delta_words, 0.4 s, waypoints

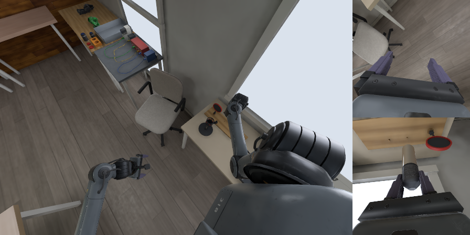R 420 783 470, 32 89 32, -71 0 70, 42. L -189 799 85, 25 95 19, -10 22 -97, 94. Base. Camera 1046, 0 89 45, 100 0 0

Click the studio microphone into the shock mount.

R left 112 up 75 near 42 ccw 8 close 11 L right 0 tipaway 0 B500500500
